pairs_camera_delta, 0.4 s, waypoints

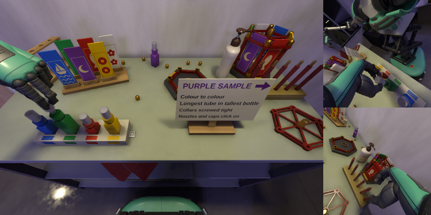R 526 -185 363, 0 62 78, -49 -68 54, 38, tips 15 20 124, 23 73 125, 6 73 125, -10 40 66, -21 39 60. L -295 -15 323, 0 62 79, -94 -27 21, 16, tips 15 -32 124, 23 -64 125, 6 -62 125, -10 -43 56, -22 -41 51. Base. Head 0 40. Camera 1221, 0 -62 -79

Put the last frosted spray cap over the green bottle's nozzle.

R: position x=+0 y=+0 z=+0 grip=+1 thumb thumb_x=+0 thumb_y=+0 thumb_z=+0 index index_x=+0 index_y=+0 index_z=+0 middle middle_x=+0 middle_y=+0 middle_z=+0 ring ring_x=+0 ring_y=+0 ring_z=+0 little little_x=+0 little_y=+0 little_z=-1 | L: position x=+0 y=+7 z=+9 rotation rx=+0.1 ry=+0.0 rz=+0.0 grip=-16 thumb thumb_x=+2 thumb_y=-14 thumb_z=-4 index index_x=-1 index_y=+9 index_z=-3 middle middle_x=+0 middle_y=+5 middle_z=-2 ring ring_x=+0 ring_y=+0 ring_z=+0 little little_x=+0 little_y=+0 little_z=+0 | base forward=+0 left=+0 turn_left=+0.0
